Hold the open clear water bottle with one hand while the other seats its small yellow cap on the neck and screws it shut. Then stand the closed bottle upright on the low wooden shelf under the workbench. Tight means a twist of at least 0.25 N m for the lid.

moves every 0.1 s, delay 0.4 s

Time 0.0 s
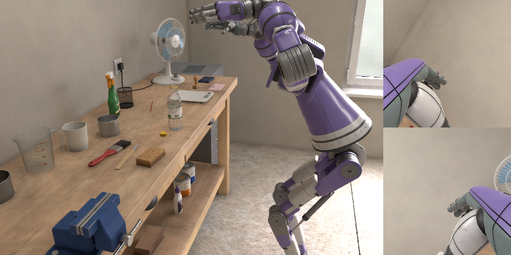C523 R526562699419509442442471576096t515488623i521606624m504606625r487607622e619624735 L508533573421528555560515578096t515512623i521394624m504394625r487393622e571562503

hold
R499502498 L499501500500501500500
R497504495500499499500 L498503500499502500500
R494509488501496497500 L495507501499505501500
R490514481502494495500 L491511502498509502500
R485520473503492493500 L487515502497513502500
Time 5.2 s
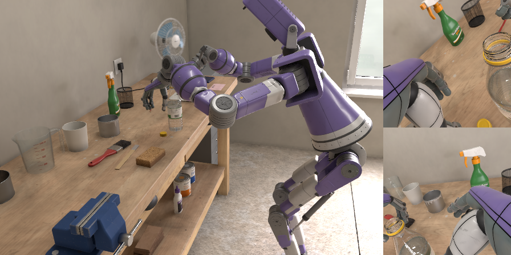C523 R480618643479564426404500528096t515490624i521605625m504605625r488605622e567623712 L459629603500600500585500447047t515483624i521421625m504420625r488420622e521609537

R494521475i500496500m500495500r500495500 L503532503
R495516481t500501500i500501500m500499500 L501524501
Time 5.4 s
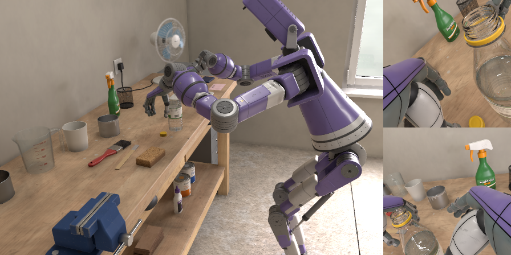C523 R478625634479564426404500527096t515491624i521604625m504604625r488604622e564628705 L461640605500600500585500447049t515485624i521421625m504421625r488420622e524615535

R497510487t500507501i500497501m500498500 L500516500
R498507493t500501500i500501500m500499500 L500510500
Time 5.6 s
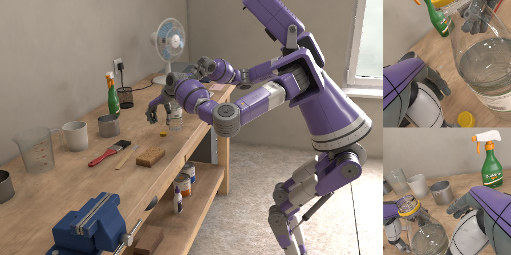C523 R476630628479564426404500527088t515497625i521599626m504600625r488600622e563631701 L462648606500600500585500447049t515485624i521421625m504421625r488420622e525618534

R499503498t500504500i500497500m500498500 L500504500
Rt500508500i500495500m500497500
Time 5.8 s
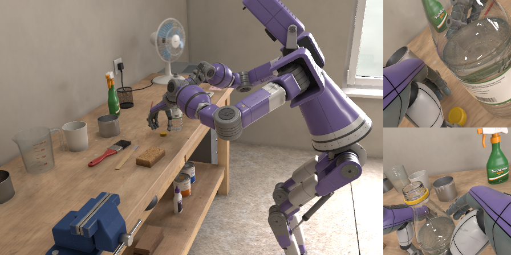C523 R475633624479564426404500527086t515498625i521599626m504598625r488597622e562633698 L462653606500600500585500447049t515485624i521421625m504421625r488420622e526620534

Rt500496499i500498499m500499500
Ri500501499
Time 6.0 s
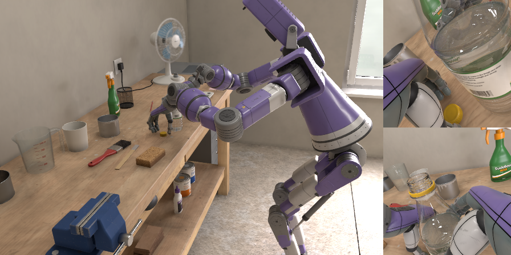C523 R475635622479564426404500527081t515501625i521598626m504597625r488597622e561633696 L462656606500600500585500447049t515485624i521421625m504421625r488420622e526621534

R500500500t500500499i500501499m500497500r500497500 Lt500497500i500503500m500503500r500503500
R500500499t500505500i500495500m500495500r500495500 L500502501i500502500m500501500r500504500
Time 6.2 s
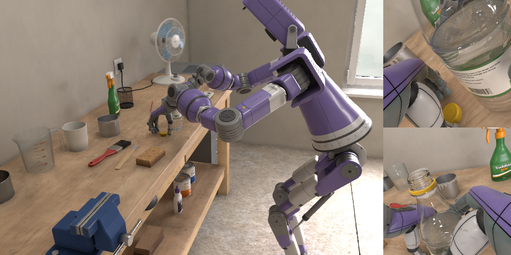C523 R475635622479564426404500527077t515504625i521595626m504596625r488597622e561633696 L462656606500600500585500447049t515485624i521421625m504421625r488420622e527621534

Rt500506500m500495500r500495500 L500504500t500489499i500506500m500503500
R500500499t500506500i500494500m500495500r500495500 L500506500499501499500t500499500i500501500m500501500r500502500
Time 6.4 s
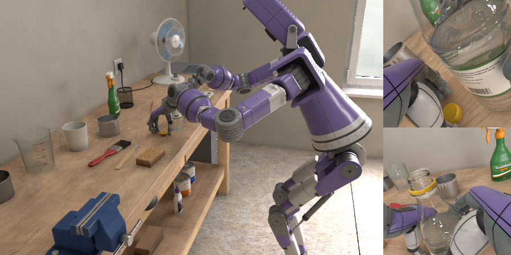C523 R475635622479564426404500528080t515500624i521595625m504596625r488597622e561633696 L462656606500600500585500447049t515485624i521421625m504421625r488420622e527621534

Rt500506500i500495500m500495500r500495500 L499506500t500492499i500505499m500503500
Rt500505500i500495500m500495500r500495500 L500506501500500500500t500504500i500499500m500501500
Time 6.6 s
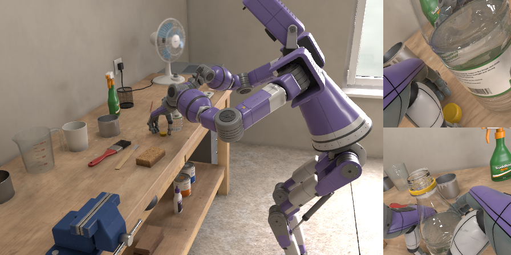C523 R475635622479564426404500528075t515503624i521594625m504593625r488594622e561633696 L462656606500600500585500447046t515483624i521423625m504422625r488422622e527621534

Rt500505500i500495500m500495500r500495500 L501500500
Rt499500500i500495500m500495500r500495500 L501499499
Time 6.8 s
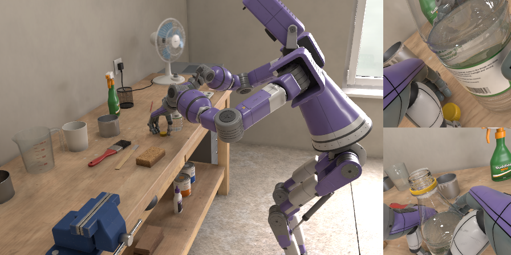C523 R475635622479564426404500528069t515506624i521590625m504590625r488591622e561633696 L462658606500600500584500446039t515478624i521425625m504423625r488424622e527621534

Rt500499500i500495500m500495500r500495500
Ri500495500m500501500r500495500
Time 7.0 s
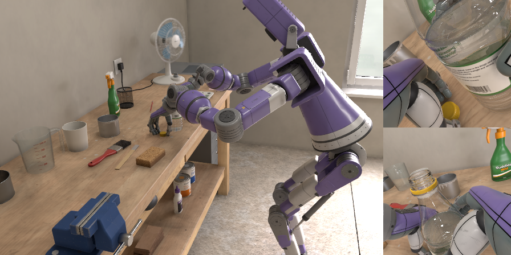C523 R475635622479564426404500528062t515509624i521586625m504586625r488588622e561633696 L461658607500600500584500446036t515477624i521427625m504425625r488424622e527622534

Ri500495500m500501500r500495500
Rt500504500i500499500m500499500r500496500
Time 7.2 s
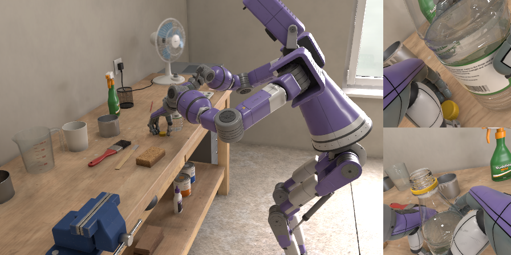C523 R475635622479564426404500528059t515510624i521584625m504585625r488585622e561633696 L462658606500600500584500446040t515480624i521425625m504425625r488424622e527622534

Rt501516499i500494499m500495499r500498500 Lt500496500i500505500m500504500r500505500
Rt501529496i500487498m500491498r500497500 Lt500491500i500510500m500510500
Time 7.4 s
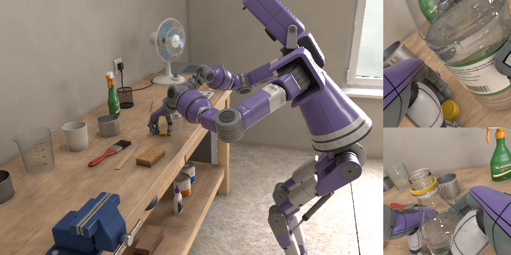C523 R475635622479564426404500528059t515508624i521581625m504583625r488581622e561633696 L462658606500600500584500446042t515482624i521425625m504425625r488424622e527622534

Rt502535493i499482497m500489498r500495499 Lt500495500i500503500m500501500r500505500
Ri499482497 Lt501485497i500508498m500504499r500506500
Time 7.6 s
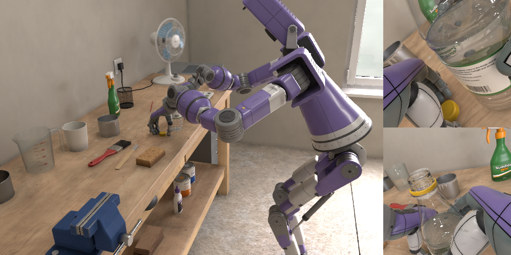C523 R475635622479564426404500528059t515508624i521580625m504584625r488580622e561633696 L462658606500600500584500446042t515482624i521424625m504425625r488424622e527622534

Rt502534492i499480496m500488498 Lt502474492i500514496m500507498
Lt499504501i500499500m500504500
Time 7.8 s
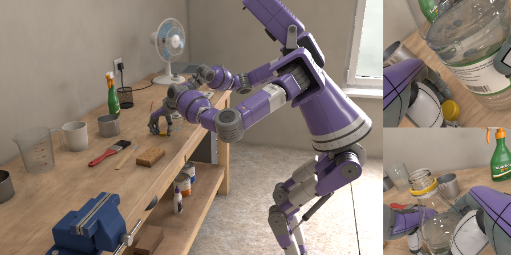C523 R475635622479564427404500528056t516510624i521580625m504583625r488580622e561633696 L462658606500600500584500446038t515480624i521427625m504427625r488427622e527622534

Lt500498500i499503500m500501500r500502500
Rt501534492 Lt501486496i499510498m500504498
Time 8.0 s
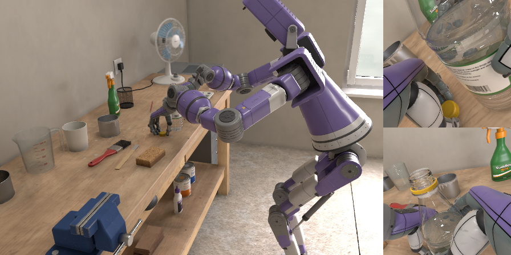C523 R475635622479564427404500527055t516512624i521580625m504583625r487580622e561633696 L462658606500600500584500446030t515475624i521431625m504430625r488430622e527622534

Lt502475492i499513497m500505498
Lt502481494i500510497m500505498
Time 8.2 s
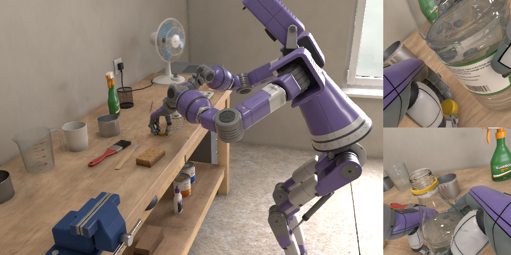C523 R475635622479564427404500527054t516512624i521580625m504583625r487580621e561633696 L462658606500600500584500446024t516470623i522432625m504431625r488433622e527622534

Li500512497m501507499r500503500
Lt501485495i500511497m501508498
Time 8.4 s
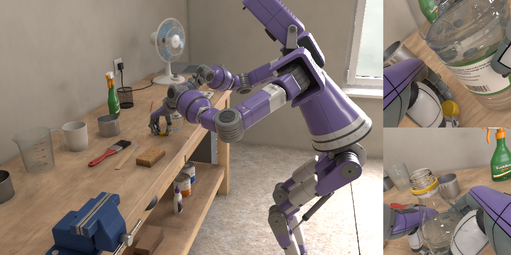C523 R475635622479564427404500527054t516512624i521580625m504583625r487580621e561633696 L462658606500600500584500446025t515472624i521433625m504431625r488435622e527622534

Lt501486496m501507498
L500498500t501482494i499512496m500508497
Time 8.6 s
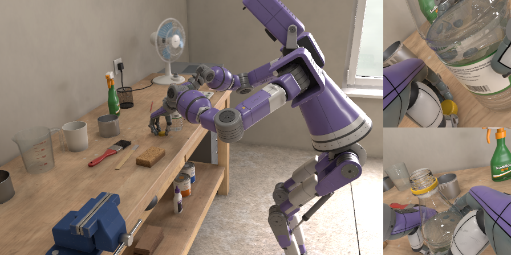C523 R475635622479564427404500527054t516512624i521580625m504583625r487580621e561633696 L462658606500600500584500446023t516470623i521433625m503431625r488435622e527622534

L500493500500499500500t501481494i499513496
L500483500500498500500t501480493i499513496m500509497
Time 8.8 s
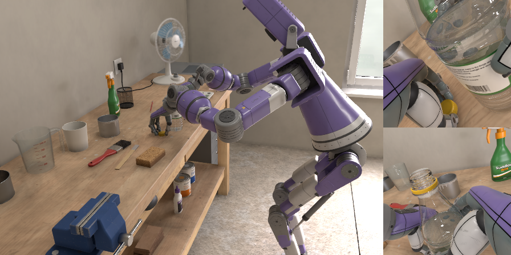C523 R475635622479564427404500527054t516512624i521580625m504583625r487580621e561633696 L462658606500600500584500446023t516470623i522433625m504431625r488437622e527622534

L500470499500497500500t502479493i499513496
L500457499500496500500
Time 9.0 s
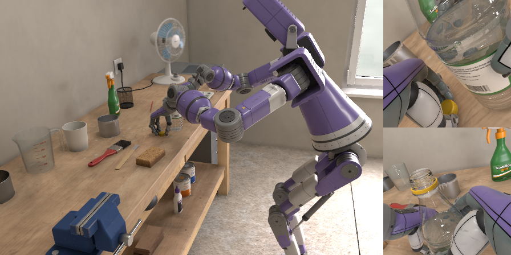C523 R475635622479564427404500527054t516512624i521580625m504583625r487580621e561633696 L462657606500600500584500446023t516470623i522433625m504431625r488438622e527622534

L500449499500495500500
L500443500500495500500
